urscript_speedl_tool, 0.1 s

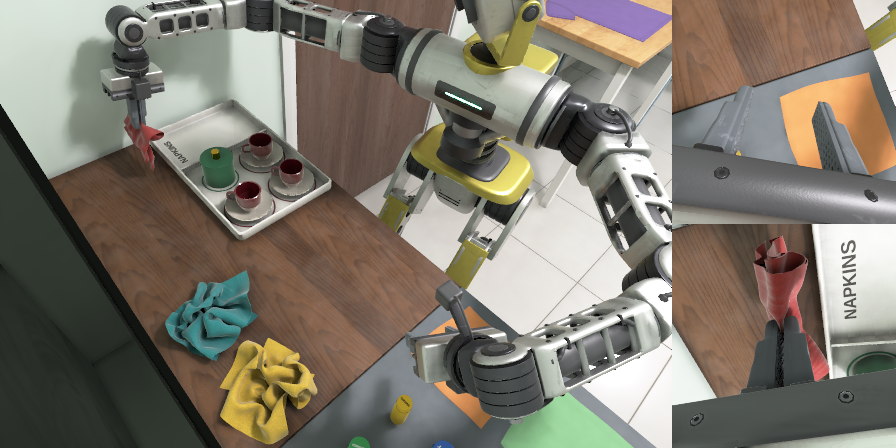R -409 629 813, -14 98 -13, 72 19 67, 3. L 173 604 297, -11 79 60, 98 0 18, 52. Base. Camera 750, 4 76 65, 100 -5 0

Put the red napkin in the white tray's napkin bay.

speedl(in_tool([0.000, 0.052, 0.046, 0.23, 0.00, -0.01]), a=5) # right
rq_move(255) # right
speedl(in_tool([0.000, 0.000, 0.000, 0.00, 0.00, 0.00]), a=5) # left
rq_move(135) # left
set_base([0.000, 0.000, 0.00])
